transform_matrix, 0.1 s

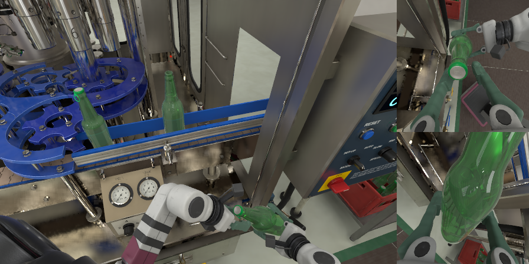R 495 -10 914, 52 68 -51, 78 -15 60, 78. L 406 67 1015, 46 -48 -75, -47 -85 26, 38. Head 29 43. Camera 125 40 1591, 64 35 -68, 48 -88 0
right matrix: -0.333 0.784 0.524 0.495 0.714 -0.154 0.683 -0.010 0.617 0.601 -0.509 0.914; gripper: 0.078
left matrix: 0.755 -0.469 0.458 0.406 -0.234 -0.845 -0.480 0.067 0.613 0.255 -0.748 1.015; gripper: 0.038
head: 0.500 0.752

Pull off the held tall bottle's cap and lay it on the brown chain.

right matrix: -0.335 0.782 0.526 0.494 0.715 -0.152 0.682 -0.010 0.613 0.605 -0.508 0.916; gripper: 0.069
left matrix: 0.754 -0.469 0.460 0.405 -0.234 -0.846 -0.480 0.068 0.614 0.254 -0.747 1.015; gripper: 0.000
head: 0.501 0.751
